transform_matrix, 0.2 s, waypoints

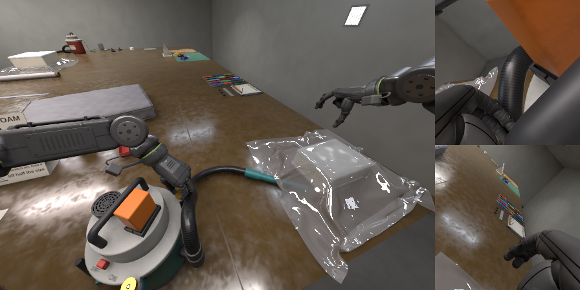R 546 -344 353, 26 5 -97, 95 19 26, 72, tips 13 -3 104, 20 81 105, 5 81 105, -9 34 56, -18 33 50. L 356 106 213, 0 0 -100, 37 93 0, 16, tips 13 -24 104, 19 -53 105, 3 -53 105, -8 -34 52, -17 -33 47. Base. Head 0 40. Camera 138 0 573, 76 0 -65, 0 -100 0
right matrix: -0.202 0.945 0.257 0.546 0.979 0.195 0.052 -0.344 -0.001 0.262 -0.965 0.353; gripper: 0.072; thumb: 0.013 -0.003 0.104; index: 0.020 0.081 0.105; middle: 0.005 0.081 0.105; ring: -0.009 0.034 0.056; little: -0.018 0.033 0.050
left matrix: -0.928 0.372 -0.003 0.356 0.372 0.928 0.001 0.106 0.004 0.000 -1.000 0.213; gripper: 0.016; thumb: 0.013 -0.024 0.104; index: 0.019 -0.053 0.105; middle: 0.003 -0.053 0.105; ring: -0.008 -0.034 0.052; little: -0.017 -0.033 0.047
base: 0.000 0.000 0.000
head: 0.001 0.701

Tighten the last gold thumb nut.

right matrix: -0.202 0.945 0.257 0.547 0.979 0.195 0.053 -0.344 0.000 0.262 -0.965 0.352; ring: -0.009 0.034 0.055; little: -0.018 0.032 0.049
left matrix: -0.826 0.564 -0.004 0.356 0.564 0.826 0.006 0.105 0.006 0.003 -1.000 0.212; gripper: 0.002; thumb: 0.017 -0.059 0.087; index: 0.017 -0.035 0.097; middle: 0.004 -0.036 0.096; ring: -0.008 -0.034 0.050; little: -0.017 -0.033 0.045
